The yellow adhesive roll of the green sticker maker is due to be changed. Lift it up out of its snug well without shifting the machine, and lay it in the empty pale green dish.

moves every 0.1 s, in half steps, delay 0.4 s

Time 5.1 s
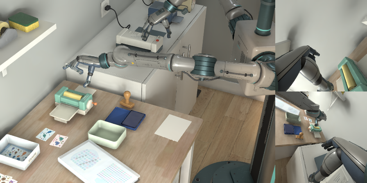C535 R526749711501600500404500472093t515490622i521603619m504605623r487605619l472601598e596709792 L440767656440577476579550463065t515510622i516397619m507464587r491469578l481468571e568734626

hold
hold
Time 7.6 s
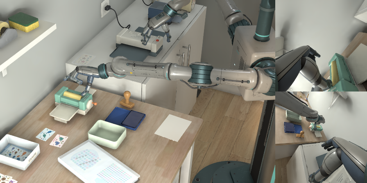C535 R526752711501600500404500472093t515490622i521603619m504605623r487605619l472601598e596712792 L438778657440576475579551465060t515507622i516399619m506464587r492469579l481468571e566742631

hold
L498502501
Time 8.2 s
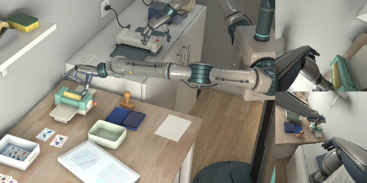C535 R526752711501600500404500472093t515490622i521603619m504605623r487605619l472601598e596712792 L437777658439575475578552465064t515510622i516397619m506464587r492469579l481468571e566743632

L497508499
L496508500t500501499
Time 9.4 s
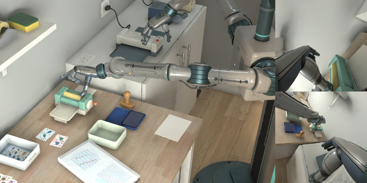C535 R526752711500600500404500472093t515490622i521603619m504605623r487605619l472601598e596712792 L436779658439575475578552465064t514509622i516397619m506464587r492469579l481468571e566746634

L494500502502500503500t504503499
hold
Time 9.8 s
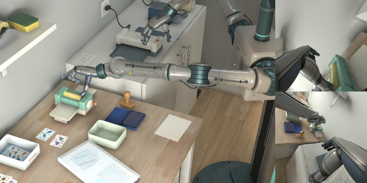C535 R526752711500600500404500472093t515490622i521603619m504605623r487605619l472601598e596712792 L435778658439575475578552465065t514510622i516397619m506464587r492469579l481468571e566746635

L495500503t503499501
L495498503501500502500
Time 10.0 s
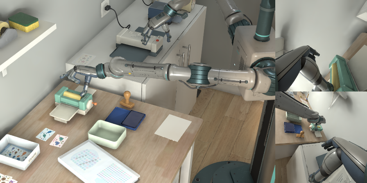C535 R526752711500600500404500472093t515490622i521603619m504605623r487605619l472601598e596712792 L435778658438575476578553466067t515512621i516397619m506464587r492469579l481468571e566746635

L497494502
L497486499502500503500t502498500
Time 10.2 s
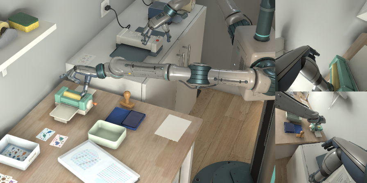C535 R526752711500600500404500472093t515490622i521603619m504605623r487605619l472601598e596712792 L435778658438575476578553466067t515512621i516397619m506464587r492469579l481468571e566746635

L497480499
L497476499502500506500t500497501
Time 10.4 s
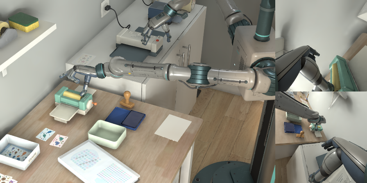C535 R526752711500600500404500472093t515490622i521603619m504605623r487605619l472601598e596712792 L435778659438575476578553466067t516512622i516397619m506464587r492469579l481468571e566747636

L497474502503500508500t499497501
L496472500504500509500
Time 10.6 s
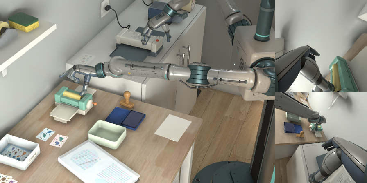C535 R526752711501600500404500472093t515490622i521603619m504605623r487605619l472601598e596712792 L434777659438574476577554466067t517513621i516397619m506464587r492469579l481468571e566746636

L495472503505500511500t499496501
L494472502506500513500t500496501
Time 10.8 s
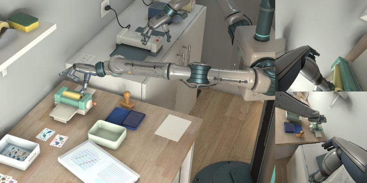C535 R526752711500600500404500472093t515490622i521603619m504605623r487605619l472601598e596712792 L434774659436574477576555466066t517512621i516397619m506464587r492469579l481468571e566745636

L494474502506500513500t500496501
L494476502506500513500t500495501
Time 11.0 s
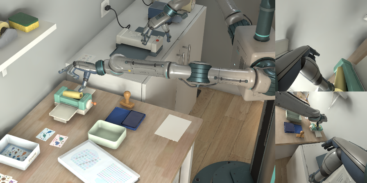C535 R526752711500600500404500472093t515490622i521603619m504605623r487605619l472601598e596712792 L434771659434572478574558467067t516512622i516397619m506464587r492469579l481468571e566744635

L492478503507500515500
L492480503507500515500
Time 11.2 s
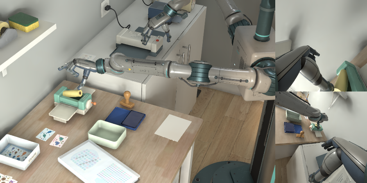C535 R526752711500600500404500472093t515490622i521603619m504605623r487605619l472601598e596712792 L433768659431569479572562468066t515511622i516397619m506464587r492469579l481468571e566743634

L494484502506500513500t502497501
L494484502506502513500
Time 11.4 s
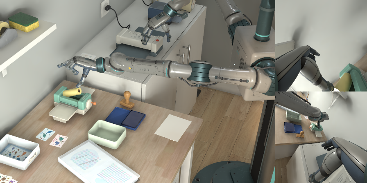C535 R526752711500600500404500472093t515490622i521603619m504605623r487605619l472601598e596712792 L433765660428566480569566470065t514510622i516397619m506464587r492469579l481468571e566743634

L494486502506502513500
L494488502506500513500t503499500
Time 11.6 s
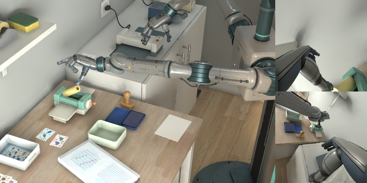C535 R526752711500600500404500472093t515490622i521603619m504605623r487605619l472601598e596712792 L432762660424563482565570471064t514509622i516397619m506464587r492469579l481468571e566743634

L495490503506500513500
L495492503504500514500t502500500
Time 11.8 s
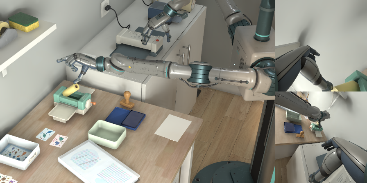C535 R526752711500600500404500472093t515490622i521603619m504605623r487605619l472601598e596712792 L431760660422560484562574473063t514508622i516397619m506464587r492469579l481468571e566744633

L496492500505500511500t502501500
L503492498
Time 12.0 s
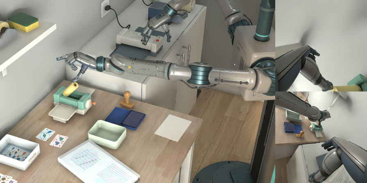C535 R526752711500600500404500472093t515490622i521603619m504605623r487605619l472601598e596712792 L431759660419557485558577474062t514508622i516397619m506464587r492469579l481468571e566745633

L513492494t502502500
L513494494499498503500t500502500
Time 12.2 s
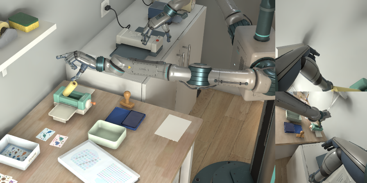C535 R526752711500600500404500472093t515490622i521603619m504605623r487605619l472601598e596712792 L430758661416553486555580475062t515507622i516397619m506464587r492469579l481468571e566747634

Lt499501500
L500500500500500500500
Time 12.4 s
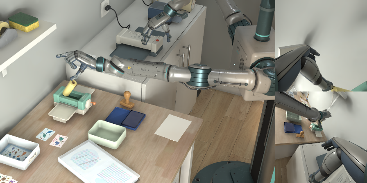C535 R526752711501600500404500472093t515490622i521603619m504605623r487605619l472601598e596712792 L430757661415551487553581476063t516508622i516397619m506464587r492469579l481468571e566746633

Lt499500500
hold
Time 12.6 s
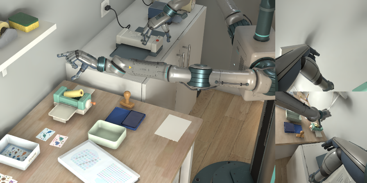C535 R526752711501600500404500472093t515490622i521603619m504605623r487605619l472601598e596712792 L432756660415551486552582477064t517510622i516397619m506464587r492469579l481468571e566745629

L501500497502500499500t499494500i500505502
L500500493512494497500t500488500i500511503e499506498
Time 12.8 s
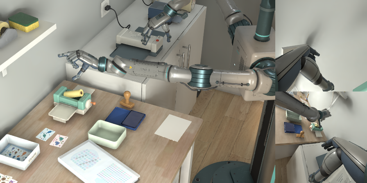C535 R526752711501600500404500472093t515490622i521603619m504605623r487605619l472601598e596712792 L432756660415551486552582477065t516510622i516397619m506464587r492469579l481468571e566744629

L499500487522488493500t500489500i500511503
L499504477534482490500t500490499i500510502
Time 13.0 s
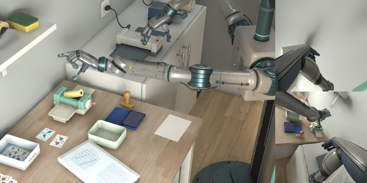C535 R526752711501600500404500472093t515490622i521603619m504605623r487605619l472601598e596712792 L432756660415551486552582477065t516510622i516397619m506464587r492469579l481468571e566744629

L502506473543476486500t499489500i499509502
L503512472551472484500t499489500i499510501r500500499
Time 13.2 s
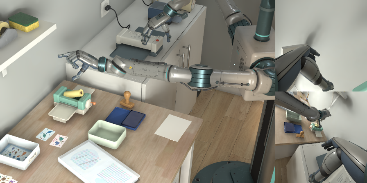C535 R526752711501600500404500472093t515490622i521603619m504605623r487605619l472601598e596712792 L432756659416552487554582481056t515504622i516402620m506464587r492469579l481468571e566745629

L508516476553472483500t500494501
L510522479553472483500t501495500i501516500m500500498r500501498l501500499
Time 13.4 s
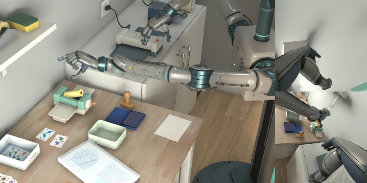C535 R526752711501600500404500472093t515490622i521603619m504605623r487605619l472601598e596712792 L432756657418556488557582494047t515498622i516409622m506464587r492469579l481468571e566745629

L512524482553472483500t500503500i500502500m500499500r500500499l501500500
L517528489551472484500t500501499m500500501
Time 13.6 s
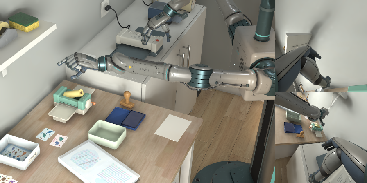C535 R526752711501600500404500472093t515490622i521603619m504605623r487605619l472601598e596712792 L432758654423563491561577515037t515491622i515414623m506464587r492469578l481468571e566745631

L517532494551470484500t500499500m500500501
L519536500553470483500t500497500
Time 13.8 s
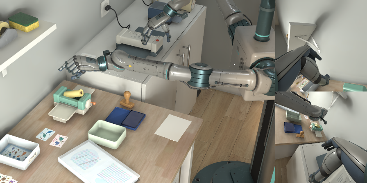C535 R526752711501600500404500472093t515490622i521603619m504605623r487605619l472601598e596712792 L434760652428569497563568537031t515488623i515421623m506464587r492469578l482468570e566744631

L522536505553472483500
L523532509550474485500
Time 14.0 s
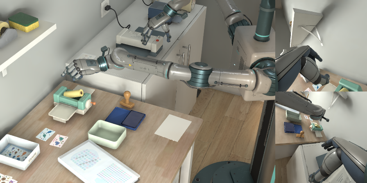C535 R526752711501600500404500472093t515490622i521603619m504605623r487605619l472601598e596712792 L436763650432573504562555556032t515489622i515421623m506463587r492469578l482468570e566745632

L519528511542478487500
L515524512531482489500
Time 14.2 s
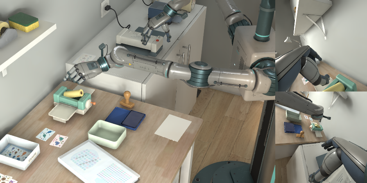C535 R526752711501600500404500472093t515490622i521603619m504605623r487605619l472601598e596712792 L438767650436576511558539572031t515487622i515420623m506464587r492469578l482468570e566745635

L512518511523486492500
L509510506513492494500
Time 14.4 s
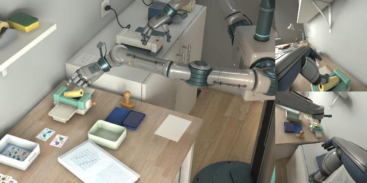C535 R526752711501600500404500472093t515490622i521603619m504605623r487605619l472601598e596712792 L440771652438576520552520583030t515487622i515419623m506464587r492469578l482468570e566745635

L504504502507498496500
hold
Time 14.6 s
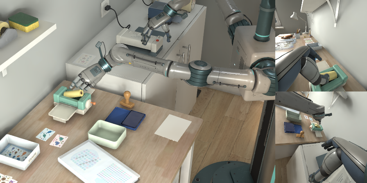C535 R526752711501600500404500472093t515490622i521603619m504605623r487605619l472601598e596712792 L442774653440576525546507588030t515487622i515419623m506464587r492469578l482468570e566746637

L500500500500500500500
hold
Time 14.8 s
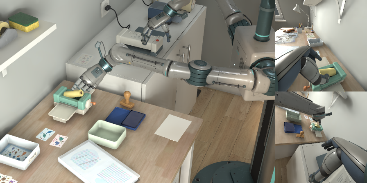C535 R526752711501600500404500472093t515490622i521603619m504605623r487605619l472601598e596712792 L443775654440575527543501590030t515487622i515419623m506464587r492469578l482468570e566746637

hold
hold
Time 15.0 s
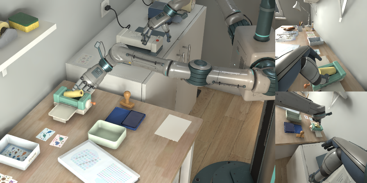C535 R526752711501600500404500472093t515490622i521603619m504605623r487605619l472601598e596712792 L443775654441576529543500590030t515487622i515419623m506464587r492469578l482468570e566746638

hold
L500510500t500497499i500504500
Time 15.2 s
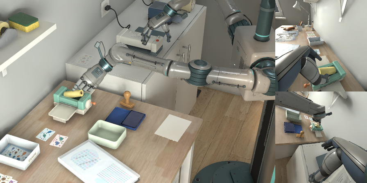C535 R526752711501600500404500472093t515490622i521603619m504605623r487605619l472601598e596712792 L443775654441576528543500590030t515487622i515419623m506464587r492469578l482468570e566746638

L500522500t501492499i501509500m500501497r500501498l501500499
L500534500t500498500i500504500m500500499r499500500l500499500
L500538500i500498500
L500534500m500499502r500500501
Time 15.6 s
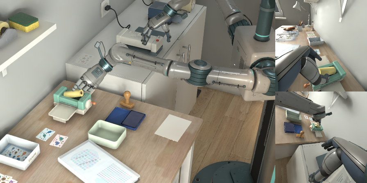C535 R526752711501600500404500472093t515490622i521603619m504605623r487605619l472601598e596712792 L443775654441576528543500590030t515487622i515419623m506464587r492469578l482468570e566746637

L500526500m500500501
L500516500l501500501
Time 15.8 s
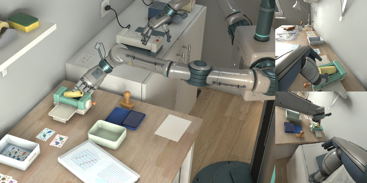C535 R526752711501600500404500472093t515490622i521603619m504605623r487605619l472601598e596712792 L443778654441576528543500590023t515482622i515425623m506464586r492469577l482468570e566748637

L500510500
hold
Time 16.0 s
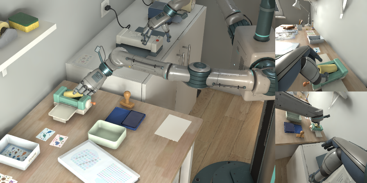C535 R526752711501600500404500472093t515490622i521603619m504605623r487605619l472601598e596712792 L443782654441576528543500590025t515483622i515423623m506464586r491469578l481467570e565749636

hold
Lt500494500i500506500
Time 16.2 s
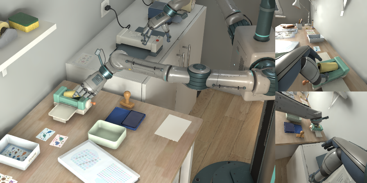C535 R526752711501600500404500472093t515490622i521603619m504605623r487605619l472601598e596712792 L443785654441576528543500590026t515484622i515422623m506464587r491469578l482467570e565750636

Lt500488500i500512500
Li500512500
